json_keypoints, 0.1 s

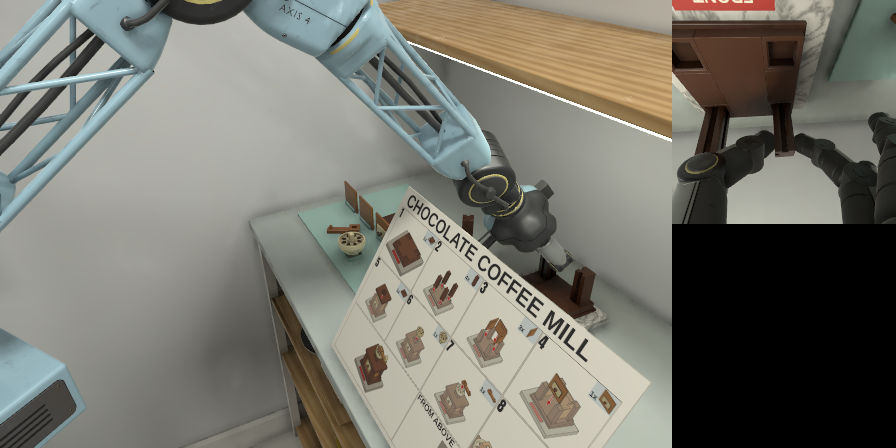R 796 -531 889, 56 -30 -77, 60 79 12, 16, tips 0 -21 176, 30 98 175, 0 19 178, -30 98 175. Base. Camera -17 -640 1438, 71 47 -52, 51 -85 -8
{"arm": {"points": [729.1, -494.4, 982.1, 785.0, -545.3, 887.1, 806.8, -516.5, 891.5], "thumb": [0.0, -20.6, 175.5], "index": [30.3, 98.1, 175.3], "middle": [0.0, 19.1, 177.5], "ring": [-30.3, 98.1, 175.3]}, "base": [0.0, 0.0, 0.000]}

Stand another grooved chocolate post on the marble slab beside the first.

{"arm": {"points": [729.7, -494.8, 980.9, 789.9, -539.8, 886.7, 803.0, -522.6, 889.3], "thumb": [0.0, -13.6, 173.5], "index": [30.3, 97.8, 175.5], "middle": [0.0, 9.1, 174.5], "ring": [-30.3, 97.8, 175.4]}, "base": [-0.2, 0.0, 0.000]}
